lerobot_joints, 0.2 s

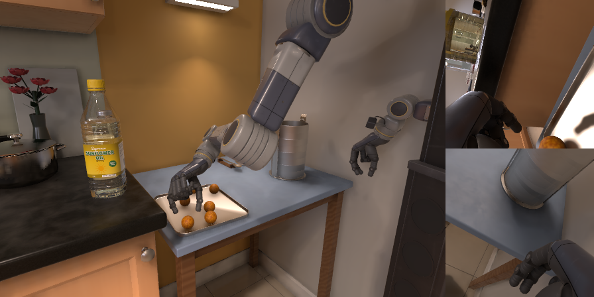R joints -24 -31 -6 125 -10 -68 14, 258 -104 108, -16 -5 -99, 95 26 -17, 25, tips 15 26 124, 23 67 125, 6 67 125, -10 40 66, -21 39 59. L joints 101 32 -100 80 -9 -114 86, 187 493 64, -58 -5 -82, 28 -95 -14, 32, tips 15 -14 124, 15 -80 125, 6 -44 75, -10 -40 66, -21 -39 59. Torso joints 696. Base. Camera -450 499 403, 95 -16 -26, -17 -99 0
{"right_j1.pos": -24.0, "right_j2.pos": -30.8, "right_j3.pos": -5.9, "right_j4.pos": 124.9, "right_j5.pos": -10.0, "right_j6.pos": -67.7, "right_j7.pos": 14.5, "right_grip.pos": 26, "right_thumb_x.pos": 15.1, "right_thumb_y.pos": 26.4, "right_thumb_z.pos": 124.2, "right_index_x.pos": 23.5, "right_index_y.pos": 66.5, "right_index_z.pos": 125.2, "right_middle_x.pos": 5.8, "right_middle_y.pos": 67.1, "right_middle_z.pos": 125.2, "right_ring_x.pos": -10.3, "right_ring_y.pos": 40.4, "right_ring_z.pos": 66.0, "right_little_x.pos": -21.3, "right_little_y.pos": 38.7, "right_little_z.pos": 59.3, "left_j1.pos": 100.6, "left_j2.pos": 31.5, "left_j3.pos": -100.4, "left_j4.pos": 79.9, "left_j5.pos": -9.5, "left_j6.pos": -113.8, "left_j7.pos": 85.8, "left_grip.pos": 33, "left_thumb_x.pos": 15.1, "left_thumb_y.pos": -14.5, "left_thumb_z.pos": 124.4, "left_index_x.pos": 14.7, "left_index_y.pos": -79.5, "left_index_z.pos": 125.0, "left_middle_x.pos": 6.3, "left_middle_y.pos": -43.5, "left_middle_z.pos": 74.7, "left_ring_x.pos": -9.8, "left_ring_y.pos": -40.2, "left_ring_z.pos": 66.4, "left_little_x.pos": -21.1, "left_little_y.pos": -39.2, "left_little_z.pos": 59.2, "t1.pos": 696.0, "forward.pos": 0.0, "left.pos": 0.0, "turn_left.pos": 0.0}

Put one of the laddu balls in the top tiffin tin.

{"right_j1.pos": -24.0, "right_j2.pos": -30.8, "right_j3.pos": -5.9, "right_j4.pos": 124.9, "right_j5.pos": -10.0, "right_j6.pos": -67.7, "right_j7.pos": 14.5, "right_grip.pos": 26, "right_thumb_x.pos": 15.1, "right_thumb_y.pos": 26.2, "right_thumb_z.pos": 123.9, "right_index_x.pos": 23.5, "right_index_y.pos": 67.2, "right_index_z.pos": 125.9, "right_middle_x.pos": 5.7, "right_middle_y.pos": 67.6, "right_middle_z.pos": 125.3, "right_ring_x.pos": -10.4, "right_ring_y.pos": 40.5, "right_ring_z.pos": 65.4, "right_little_x.pos": -20.9, "right_little_y.pos": 38.7, "right_little_z.pos": 59.3, "left_j1.pos": 100.6, "left_j2.pos": 31.5, "left_j3.pos": -100.3, "left_j4.pos": 79.8, "left_j5.pos": -9.4, "left_j6.pos": -113.6, "left_j7.pos": 85.9, "left_grip.pos": 34, "left_thumb_x.pos": 14.9, "left_thumb_y.pos": -14.0, "left_thumb_z.pos": 124.4, "left_index_x.pos": 14.7, "left_index_y.pos": -79.7, "left_index_z.pos": 125.0, "left_middle_x.pos": 6.6, "left_middle_y.pos": -43.0, "left_middle_z.pos": 74.3, "left_ring_x.pos": -9.9, "left_ring_y.pos": -40.1, "left_ring_z.pos": 66.1, "left_little_x.pos": -21.5, "left_little_y.pos": -39.4, "left_little_z.pos": 58.4, "t1.pos": 696.0, "forward.pos": 0.0, "left.pos": 0.0, "turn_left.pos": 0.0}
